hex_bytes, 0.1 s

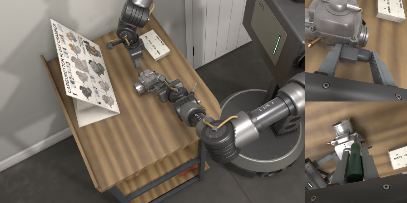R -192 1032 782, 0 100 0, -37 0 93, 20. L -97 1155 741, -40 58 72, 87 0 49, 50. Base. Camera 1989, -10 86 49, 99 12 0

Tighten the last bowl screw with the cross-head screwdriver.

801800823800800800E7C800800800800800800A0B800800800
